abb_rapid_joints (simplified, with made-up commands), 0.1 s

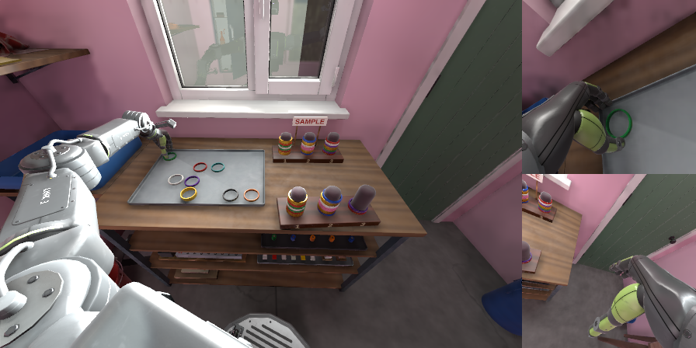R joints 117 69 -73 96 87 -98 26, 450 -383 355, 0 0 -100, 100 0 0, 96, tips 15 -12 123, 21 106 124, 4 106 125, -13 107 122, -28 104 102. L joints 82 66 -89 43 -96 47 -165, 537 682 39, 0 0 -100, -83 -56 0, 62, tips 15 -8 125, 21 -85 125, 4 -85 126, -13 -86 122, -26 -84 111. Torso joints 315. Base. Head 23 43. Camera 98 33 509, 67 28 -68, 39 -92 0
T_ROB_R: MoveAbsJ [117.0,69.3,-73.1,96.1,87.4,-97.9,26.1], v10, fine, tool0;
T_ROB_R: g_MoveTo 96.0;
T_ROB_R: Set_thumb [14.9,-12.0,123.1];
T_ROB_R: Set_index [21.1,105.6,124.2];
T_ROB_R: Set_middle [3.9,106.3,125.3];
T_ROB_R: Set_ring [-12.5,106.7,121.6];
T_ROB_R: Set_little [-28.1,104.4,102.2];
T_ROB_L: MoveAbsJ [81.5,66.5,-89.2,43.3,-96.1,46.8,-165.3], v10, fine, tool0;
T_ROB_L: g_MoveTo 62.2;
T_ROB_L: Set_thumb [15.0,-7.8,124.7];
T_ROB_L: Set_index [21.0,-84.6,125.3];
T_ROB_L: Set_middle [3.9,-85.5,125.5];
T_ROB_L: Set_ring [-12.5,-86.1,122.0];
T_ROB_L: Set_little [-26.4,-83.7,110.6];
Set_torso [315.3];
Set_base [0.0,0.0,0.0];
Set_head [22.9,43.0];

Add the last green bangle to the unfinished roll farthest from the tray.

T_ROB_L: MoveAbsJ [79.3,65.9,-89.1,42.5,-95.3,44.9,-165.3], v100, fine, tool0;
T_ROB_L: Set_thumb [14.8,-7.9,124.7];
T_ROB_L: Set_index [21.0,-84.7,125.3];
T_ROB_L: Set_middle [3.9,-85.6,125.5];
T_ROB_L: Set_ring [-12.5,-86.2,122.0];
T_ROB_L: Set_little [-27.3,-87.4,108.9];
Set_base [0.0,0.1,0.0];
